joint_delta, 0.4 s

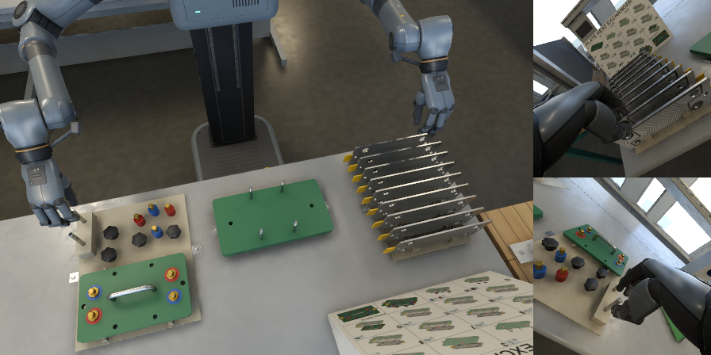R joints -15 62 6 116 48 -52 20, 513 -454 99, 9 0 -100, 100 0 9, 27, tips 17 25 123, 25 68 124, 6 69 125, -15 69 121. L joints -18 54 13 125 46 -61 18, 489 436 133, 11 0 -99, -99 0 -11, 16, tips 16 -31 124, 25 -63 125, 6 -63 124, -13 -40 67. Torso joints 626. Base. Camera 942 -108 803, -50 14 -86, 24 97 2

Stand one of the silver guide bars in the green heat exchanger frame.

R504484477483479520496499t500499500i500500500r500500500 L500500500500500500500499t500500500i500500499m500500500r500500500 B500500500
